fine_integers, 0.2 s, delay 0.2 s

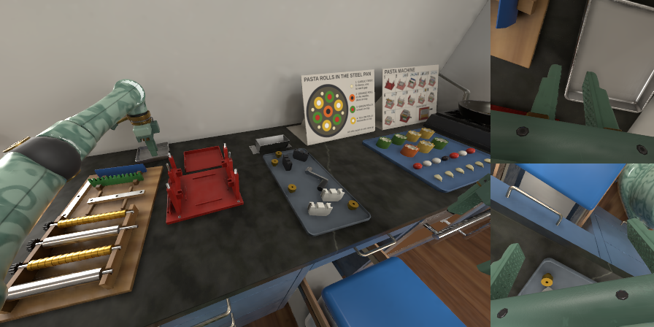R 391 -350 1057, 1 0 -100, -96 26 -1, 110. L 611 471 972, -1 0 -100, 84 55 0, 24. Base. Head 12 39. Camera 168 17 1338, 76 16 -63, 20 -98 0
39055,-35048,105747,-18980,24863,-78,11000,61087,47058,97225,-14920,-27598,52,2447,0,0,0,2019,6868

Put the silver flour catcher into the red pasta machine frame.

39064,-35031,105737,-18981,24865,-80,11000,61017,47043,94379,-14926,-27598,53,2447,23,-10,0,2019,6868
